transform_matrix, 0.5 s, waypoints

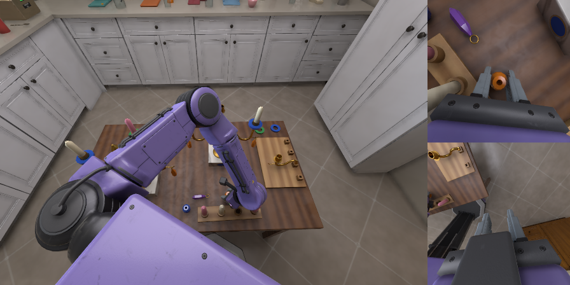R 522 -359 407, 0 0 -100, 39 -92 0, 35. L 348 93 22, 10 42 -90, 97 -23 0, 32. Base. Head 29 54. Camera 114 35 747, 51 28 -81, 48 -88 0
right matrix: 0.920 0.392 -0.003 0.522 0.392 -0.920 -0.002 -0.359 -0.004 0.000 -1.000 0.407; gripper: 0.035
left matrix: 0.205 0.973 0.102 0.348 0.876 -0.229 0.425 0.093 0.437 0.003 -0.899 0.022; gripper: 0.032
base: 0.000 0.000 0.000
head: 0.498 0.948

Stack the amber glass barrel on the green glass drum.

left matrix: 0.240 0.963 0.120 0.357 0.867 -0.268 0.419 0.100 0.436 0.003 -0.900 0.081; gripper: 0.000
head: 0.497 0.948
